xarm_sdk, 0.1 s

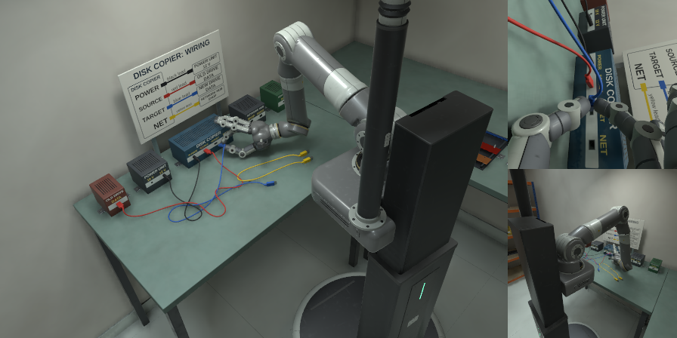R 652 178 62, 49 85 -20, 34 2 94, 3, tips 0 -15 176, 30 106 171, 0 12 178, -30 94 176. Base. Camera -544 704 1082, 66 -35 -67, -53 -84 -9
arm.set_servo_cartesian([651.6, 177.5, 61.8, 101.8, -16.3, 146.5])
arm.set_gripper_position(18)
arm.move_thumb(0.0, -15.0, 175.6)
arm.move_index(30.3, 106.3, 171.4)
arm.move_middle(0.0, 11.5, 177.9)
arm.move_ring(-30.3, 94.2, 176.4)
base.move(0.0, 0.0, 0.0)

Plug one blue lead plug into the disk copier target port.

arm.set_servo_cartesian([653.3, 178.6, 60.4, 102.0, -16.4, 146.1])
arm.set_gripper_position(0)
arm.move_thumb(0.0, -7.0, 172.6)
arm.move_index(30.3, 108.1, 169.9)
arm.move_middle(0.0, -1.5, 172.9)
arm.move_ring(-30.3, 95.1, 176.5)
base.move(0.1, 0.0, 0.0)
